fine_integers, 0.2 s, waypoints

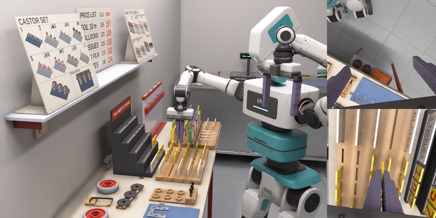R 419 -275 140, 0 -3 -100, 78 -63 2, 4. L 330 300 443, 0 0 -100, 0 100 0, 128. Base. Camera 1277 1258 807, -43 -86 -27, -89 45 -1
41926,-27468,14045,28084,13370,-162,391,33006,29994,44347,-18,31407,-17,12800,0,0,0

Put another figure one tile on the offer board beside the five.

45533,-30642,14401,28328,13481,-170,0,32942,29957,44368,-15,31408,-19,12800,-62,11,-3
